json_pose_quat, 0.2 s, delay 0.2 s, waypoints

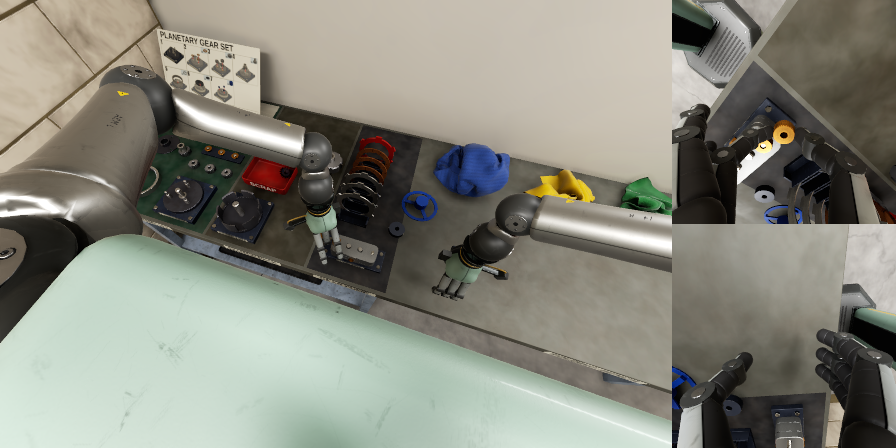R 414 -199 934, 0 0 -100, -100 0 0, 73, tips 0 -46 145, 23 45 147, 0 45 147, -23 45 147. L 418 167 948, 1 -1 -100, 78 63 0, 20, tips 0 20 144, 23 -86 141, 0 -18 146, -23 -86 141. Base. Head 19 62. Camera 116 21 1638, 44 15 -88, 33 -95 0
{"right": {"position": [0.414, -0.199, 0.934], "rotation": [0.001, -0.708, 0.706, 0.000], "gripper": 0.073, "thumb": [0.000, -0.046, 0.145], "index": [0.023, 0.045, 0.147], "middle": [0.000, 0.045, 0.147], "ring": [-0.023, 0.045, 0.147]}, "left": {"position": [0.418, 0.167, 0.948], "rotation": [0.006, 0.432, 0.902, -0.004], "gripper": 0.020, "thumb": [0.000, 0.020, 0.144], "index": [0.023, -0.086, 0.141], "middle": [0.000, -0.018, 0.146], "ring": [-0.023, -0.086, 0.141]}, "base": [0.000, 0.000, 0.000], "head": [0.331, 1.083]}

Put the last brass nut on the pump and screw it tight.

{"right": {"rotation": [0.002, -0.708, 0.706, -0.003], "gripper": 0.074, "thumb": [0.000, -0.047, 0.145]}, "left": {"position": [0.418, 0.124, 0.978], "rotation": [0.003, 0.063, 0.998, -0.005], "gripper": 0.006, "thumb": [0.000, 0.010, 0.140], "index": [0.023, -0.078, 0.145], "middle": [0.000, -0.003, 0.140], "ring": [-0.023, -0.077, 0.145]}}
